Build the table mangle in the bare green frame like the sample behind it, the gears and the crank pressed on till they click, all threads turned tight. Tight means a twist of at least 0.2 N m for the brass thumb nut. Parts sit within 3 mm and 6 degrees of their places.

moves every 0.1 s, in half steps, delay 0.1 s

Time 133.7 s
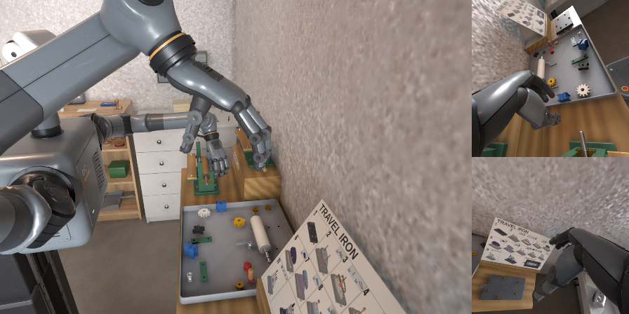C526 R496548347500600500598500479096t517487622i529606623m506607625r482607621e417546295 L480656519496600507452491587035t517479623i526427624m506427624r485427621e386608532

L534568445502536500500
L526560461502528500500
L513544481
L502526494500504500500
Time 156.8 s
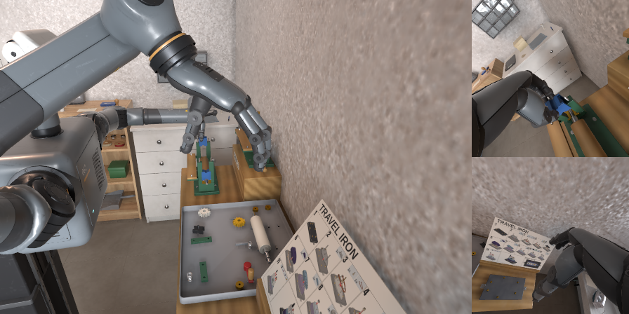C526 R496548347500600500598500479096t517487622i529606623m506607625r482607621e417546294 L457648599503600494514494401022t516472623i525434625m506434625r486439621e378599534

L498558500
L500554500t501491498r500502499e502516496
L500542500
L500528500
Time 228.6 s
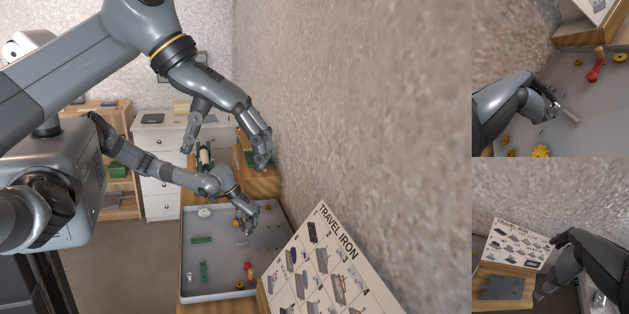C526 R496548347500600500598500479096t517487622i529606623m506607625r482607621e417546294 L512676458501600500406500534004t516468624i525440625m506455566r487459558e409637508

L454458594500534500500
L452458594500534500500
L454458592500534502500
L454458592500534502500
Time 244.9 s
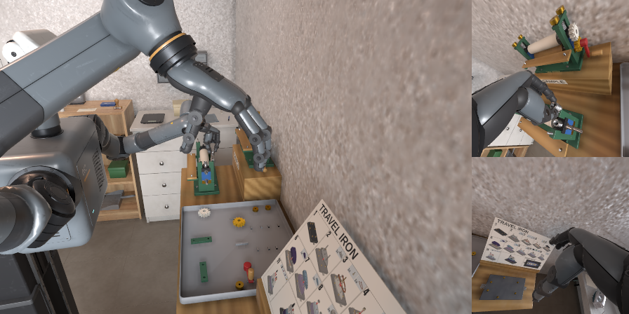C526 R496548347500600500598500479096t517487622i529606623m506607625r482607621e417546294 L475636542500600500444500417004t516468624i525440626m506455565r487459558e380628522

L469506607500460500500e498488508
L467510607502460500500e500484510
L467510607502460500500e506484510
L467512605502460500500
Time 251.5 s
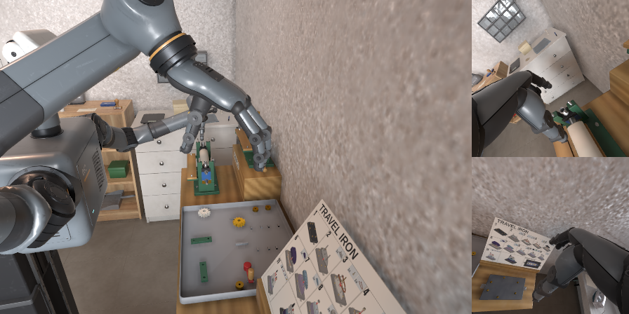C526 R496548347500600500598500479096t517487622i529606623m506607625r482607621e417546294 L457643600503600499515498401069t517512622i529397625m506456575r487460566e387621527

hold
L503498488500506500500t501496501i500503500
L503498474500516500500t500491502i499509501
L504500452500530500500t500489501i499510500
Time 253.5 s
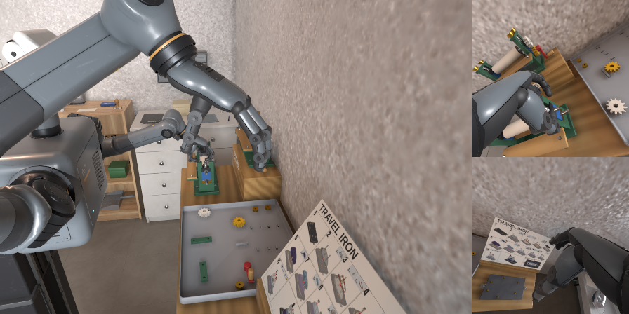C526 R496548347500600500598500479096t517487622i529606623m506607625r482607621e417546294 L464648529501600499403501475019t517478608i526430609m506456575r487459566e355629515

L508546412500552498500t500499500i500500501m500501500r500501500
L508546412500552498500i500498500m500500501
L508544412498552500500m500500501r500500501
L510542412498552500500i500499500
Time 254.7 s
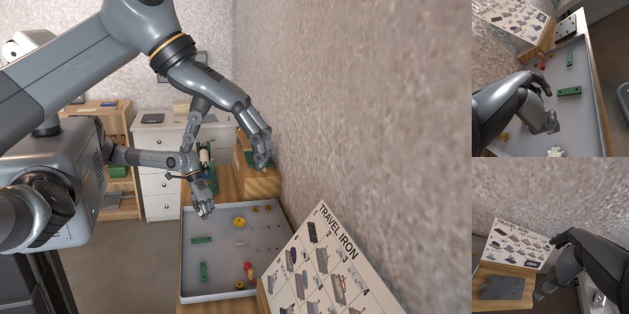C526 R496548347500600500598500479096t517487622i529606623m506607625r482607621e417546294 L470677472501600498440502580017t517477608i526430609m506456575r487460567e372632518

L507548438498538498500
L504542462498522498500
L501532486500508500500
L498518498
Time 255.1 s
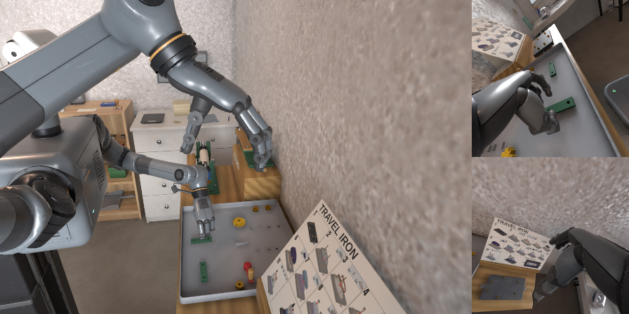C526 R496548347500600500598500479096t517487622i529606623m506607625r482607621e417546294 L472687458501600497464503593017t517477608i526430609m506456575r487460567e382636516

hold
hold
hold
hold
L500502502
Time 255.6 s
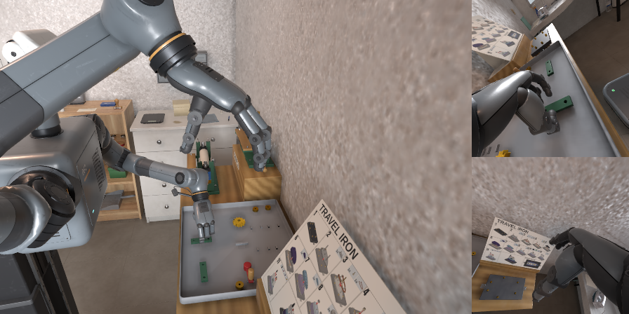C526 R496548347500600500598500479096t517487622i529606623m506607625r482607621e417546294 L471689458501600497464503593017t517477608i526430609m506456575r487460567e383637515

L500508502
L500512502
L500512502
L500510500
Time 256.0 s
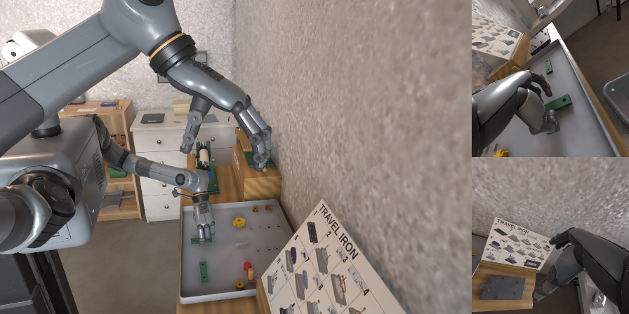C526 R496548347500600500598500479096t517487622i529606623m506607625r482607621e417546294 L471691459501600497464503593017t517477608i526430609m506456575r487460567e383637515

L500510500
L500512500
L500512500
L500510498
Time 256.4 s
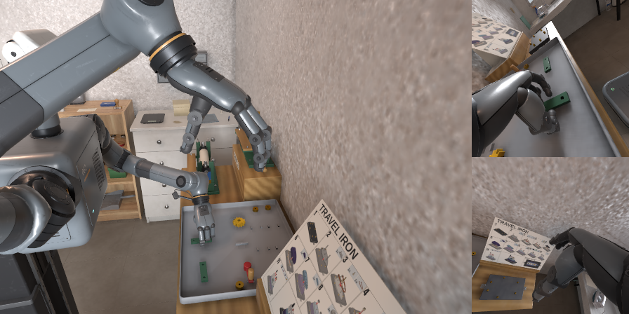C526 R496548347500600500598500479096t517487622i529606623m506607625r482607621e417546294 L471694459501600497464503593017t517477608i526430609m506456575r487460567e382638514

L500510498
L500508500
L500500500
hold
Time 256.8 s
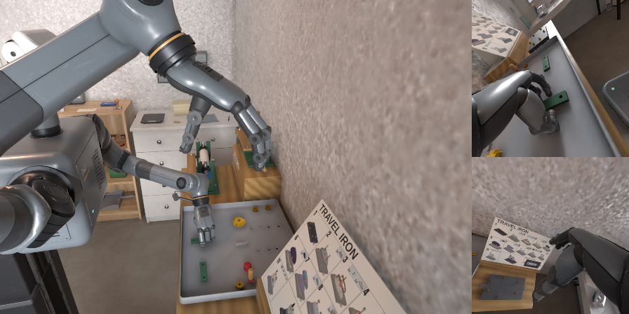C526 R496548347500600500598500479096t517487622i529606623m506607625r482607621e418546294 L471695458501600497464503593017t518477607i526430609m506456575r487460567e383638514

hold
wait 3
Lt500497501i500503500
Lt500495500i500505500
L500500500i500505500
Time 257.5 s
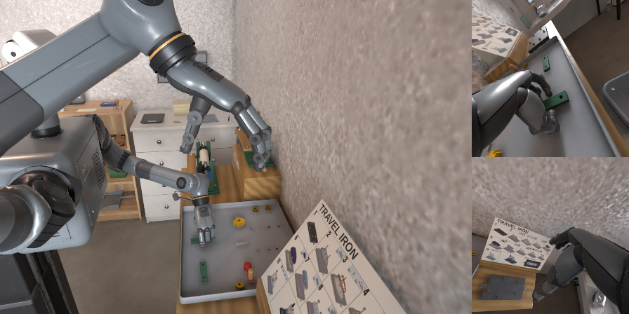C526 R496548347500600500598500479096t517487622i529606623m506607625r482607621e417546294 L472695458501600497464503593017t518477608i526431609m506456575r487460567e383638514

Li500505500
Li500505500
Lt500499500i500505500
Lt500502500i500501499
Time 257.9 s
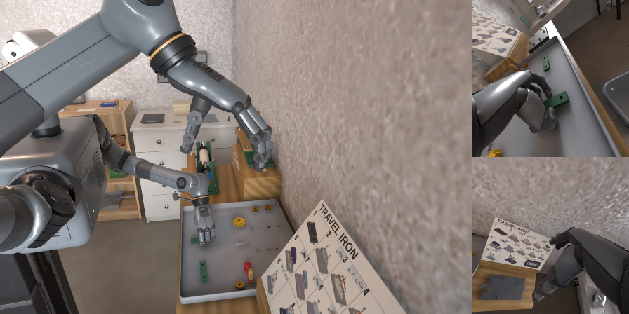C526 R496548347500600500598500479096t517487622i529606623m506607625r482607621e417546294 L472695458501600497464503593010t518472608i525437609m506456575r487460567e383638514

L500502500t500498499i500503498m500500498r500500499
L500504500t501495498i500505497m500500497r500500497
Lt501493498i500506497m500500497
L500504500t501493498i500507497m500500497r500500497
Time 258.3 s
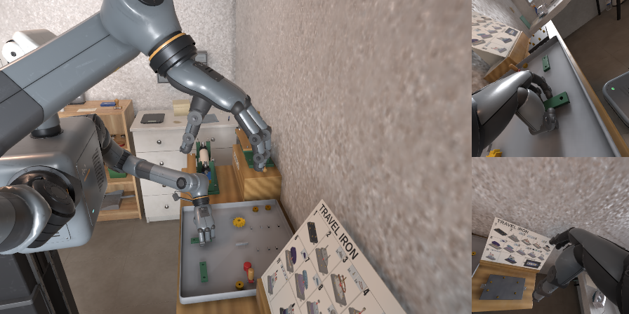C526 R496548347500600500598500479096t517487622i529606623m506607625r482607621e417546294 L472695458501600497464503593009t518472607i525438609m506456573r487460565e383638514

Li499508497m500500497r500500497
Lm500500497
Lm500500497r500500497
Lm500500497r500500497
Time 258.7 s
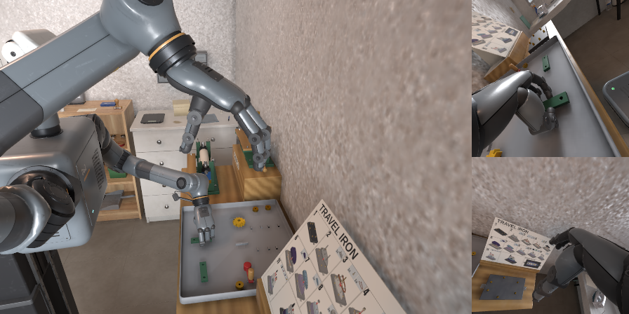C526 R496548347500600500598500479096t517487622i529606623m506607625r482607621e418546294 L471695459501600497464503593008t518472607i525439609m506456569r487460562e383638514

hold
Lm500500497r500499497
hold
hold
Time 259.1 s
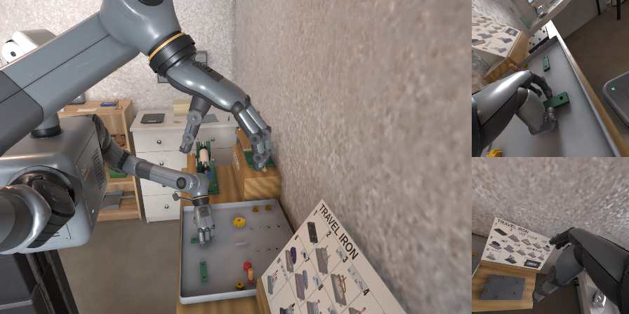C526 R496548347500600500598500479096t517487622i529606623m506607625r482607621e418546294 L472695459501600497464503593008t518471607i525439609m506456566r487459558e383638514

L500490500m500499498r500499499
L500474502
L501452518
L498440540
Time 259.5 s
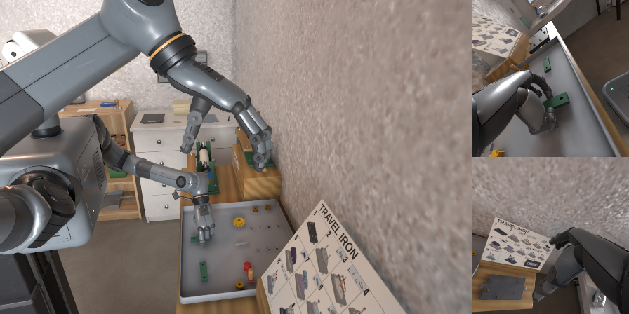C526 R496548347500600500598500479096t517487622i529606623m506607625r482607621e417546294 L471693459501600497464503593008t517471607i525439609m506455564r487458557e383638515

L497440568
L496444588498502500500
L498448596
L500448598
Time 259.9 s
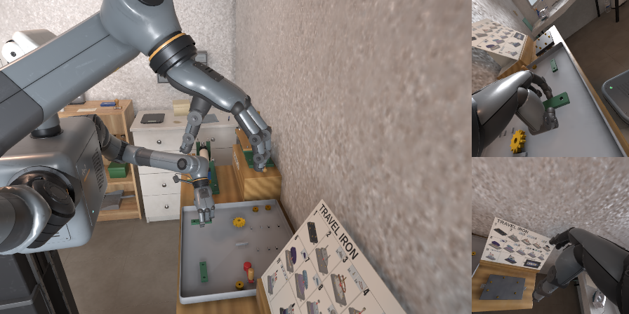C526 R496548347500600500598500479096t517487622i529606623m506607625r482607621e417546294 L471680472501600497465504594008t517471607i525439609m506455563r486458557e380630521

L498448598
L498448596
L498448594
L498448596502502500500
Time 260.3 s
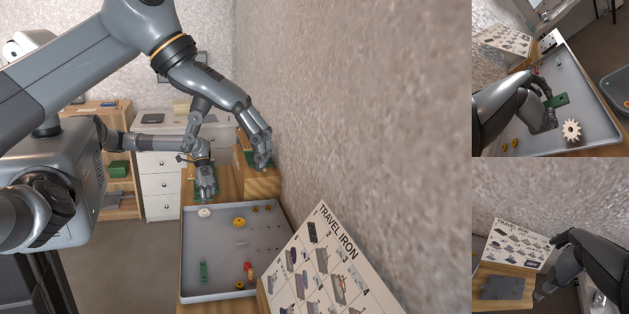C526 R496548347500600500598500479096t517487622i529606623m506607625r482607621e418546294 L471669493501600496465504594008t517471607i525439609m506455563r486458557e376621526

L498448598
L498448596
L498448596
L498448596
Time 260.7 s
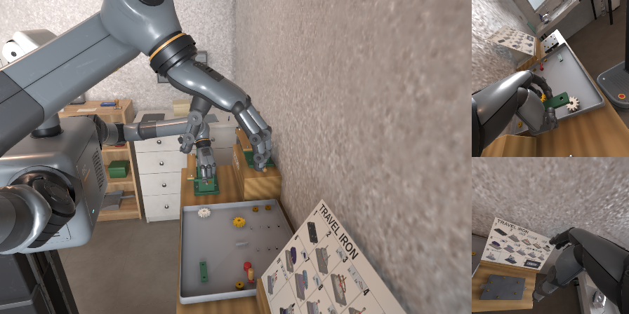C526 R496548347500600500598500479096t517487622i529606623m506607625r482607621e418546294 L470658514502600496466504594008t517471607i525439609m506455563r486458557e377615530

L498448596
L498452592
L499466576
L497486558
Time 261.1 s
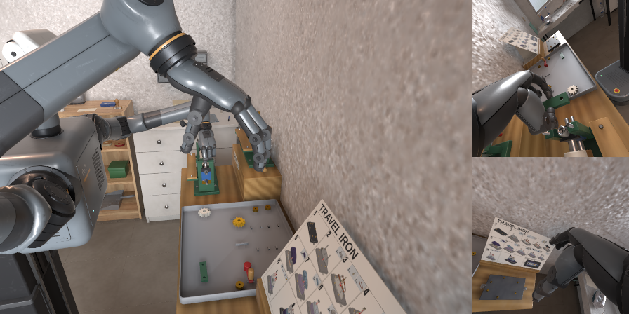C526 R496548347500600500598500479096t517487622i529606623m506607625r482607621e418546294 L469647534502600496466504594008t517471607i525439609m506455563r486458557e381609532

L498508534
L499520514
L500518502
hold
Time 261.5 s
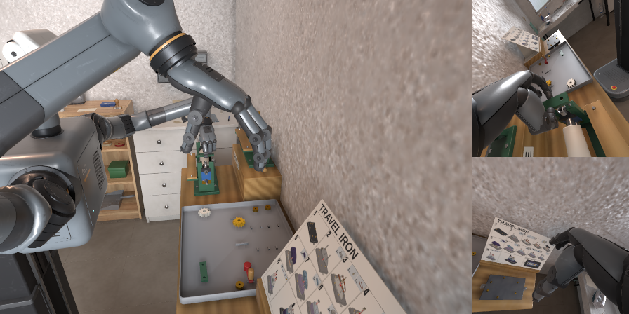C526 R496548347500600500598500479096t517487622i529606623m506607625r482607621e418546294 L469647543501600496466504594008t517471607i525439609m506455563r486458557e384609532

hold
hold
L500500500
hold
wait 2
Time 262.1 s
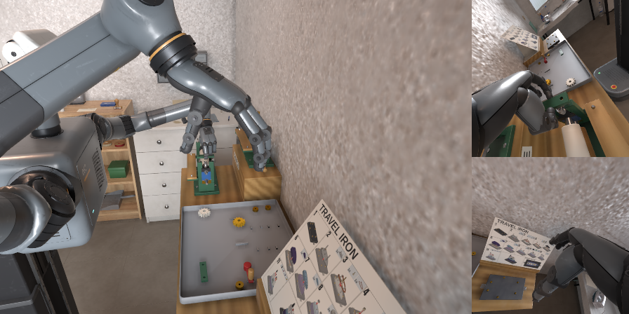C526 R496548347500600500598500479096t517487622i529606623m506607625r482607621e417546294 L469648543501600496466504594008t517471607i525439609m506455563r486458557e384609532

L500500498498500500500
L500502498496500502500
L500504500496498502500
L500508500
L498510500
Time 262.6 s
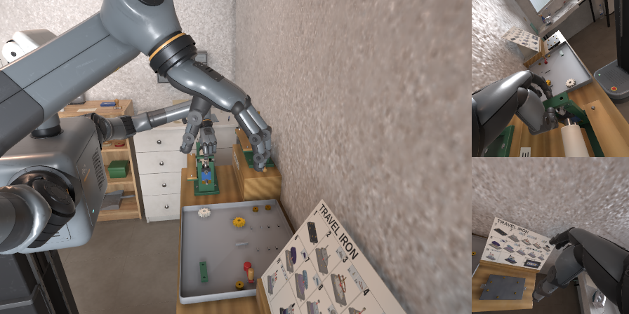C526 R496548347500600500598500479096t517487622i529606623m506607625r482607621e417546294 L469649542501600494465506594008t517471607i525439609m506455563r486458557e385609532

L500498500
hold
hold
hold
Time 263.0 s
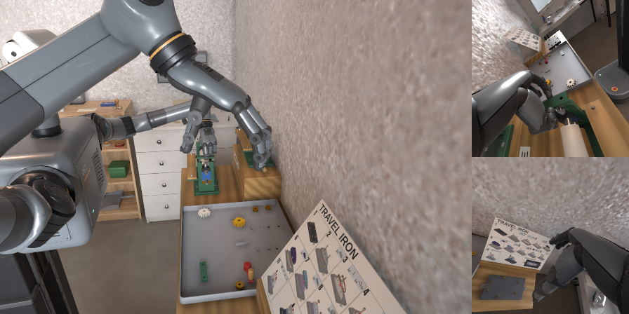C526 R496548347500600500598500479096t517487622i529606623m506607625r482607621e417546294 L469649542501600494465506594008t517471607i525439609m506455563r486458557e385610532

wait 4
L500500498
L500502498
hold
L500502500
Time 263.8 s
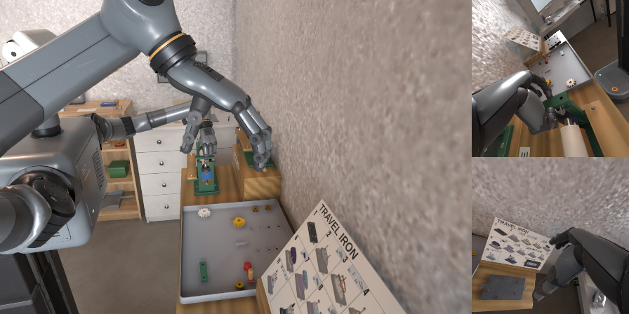C526 R496548347500600500598500479096t517487622i529606623m506607625r482607621e417546294 L469649542501600494465506594008t517471607i525439609m506455563r486458557e385610532

hold
L500500502
L498500502
L498500500
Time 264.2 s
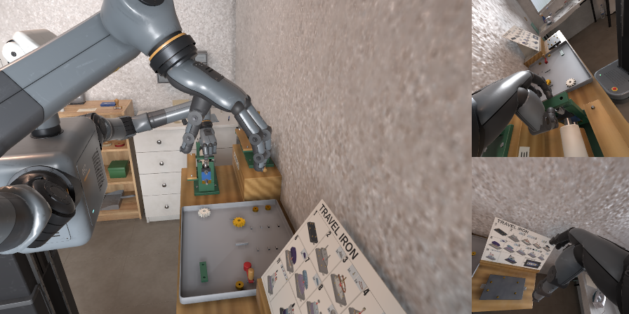C526 R496548347500600500598500479096t517487622i529606623m506607625r482607621e417546294 L469650542501600494465506594008t517471607i525439609m506455563r486458557e385610532

L498500498
L500500498
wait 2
L500500500
L500504500
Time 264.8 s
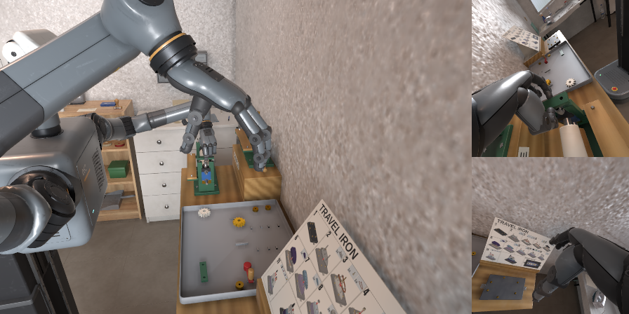C526 R496548347500600500598500479096t517487622i529606623m506607625r482607621e417546294 L469650542501600494465506594008t517471607i525439609m506455563r486458557e385610532

L500508500
L500510500
L500510500
L500510500
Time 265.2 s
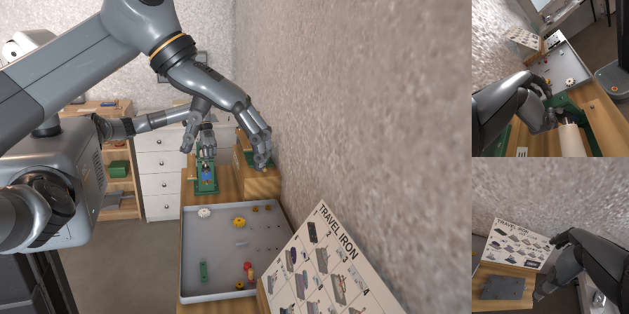C526 R496548347500600500598500479096t517487622i529606623m506607625r482607621e417546294 L469652542501600494465506594008t517471607i525439609m506455563r486458557e385611532

L500510500
L500510500
hold
L500498500
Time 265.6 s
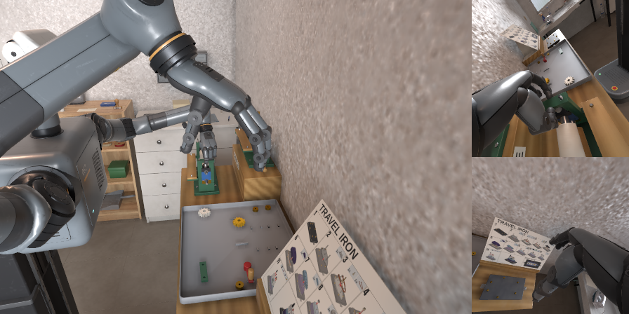C526 R496548347500600500598500479096t517487622i529606623m506607625r482607621e417546294 L469654542501600494465506594008t517471607i525439609m506455563r486458557e385611531

hold
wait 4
L500500500i499507496
Lt501498499i500503498
Lt500501500i500499500
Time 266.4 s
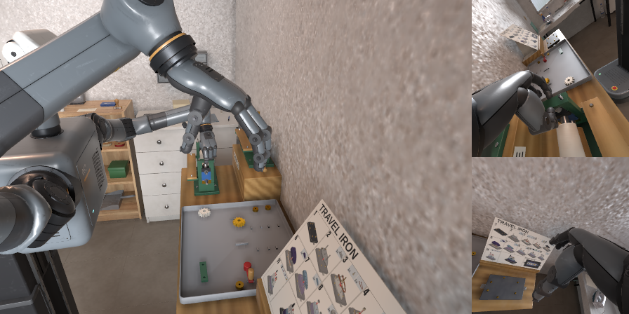C526 R496548347500600500598500479096t517487622i529606623m506607625r482607621e417546294 L469654542501600494465506594008t517471607i525439609m506455563r486458557e385611531

hold
Lt500502500i500498500
Lt500503500i500498500
Lt500506501i501495500m500500501
Lt500505500i500494500m500501505r500501505
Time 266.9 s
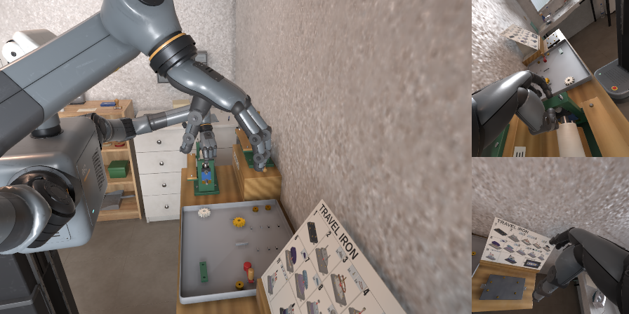C526 R496548347500600500598500479096t517487622i529606623m506607625r482607621e417546294 L469654542501600494465506594012t517474607i525436609m506455563r486458557e385611531

Lt500501500m500502507r500502506
Li500498500m500501508r500502508
Lm500500506
Lm500499504r500500504
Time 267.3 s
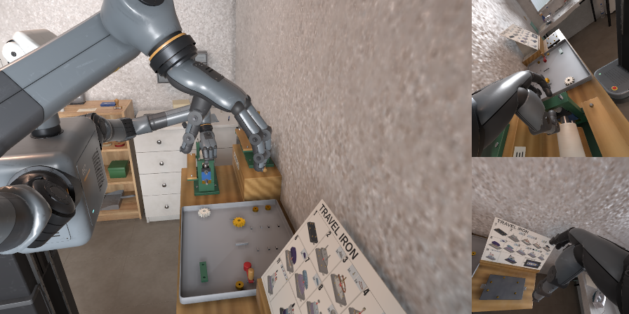C526 R496548347500600500598500479096t517487622i529606623m506607625r482607621e417546294 L469654542501600494465506594017t517477608i526430610m506457570r487460562e385611531

Lm500500503
hold
Lm500500501
hold
L500488500
L498474498
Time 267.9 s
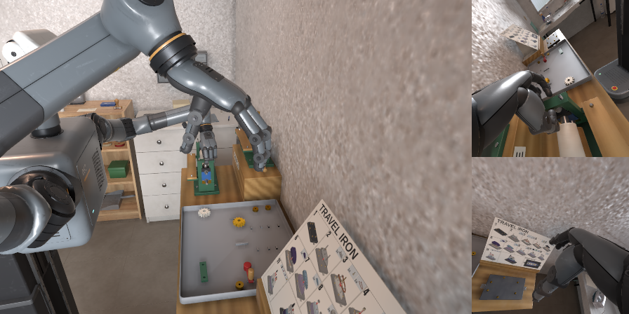C526 R496548347500600500598500479096t517487622i529606623m506607625r482607621e417546294 L469654542501600494465506594017t517476608i526430610m506456575r487460566e385611531

L498460492500498500500
L499454484500494500500
L502468456500484500500
L503488428500474500500
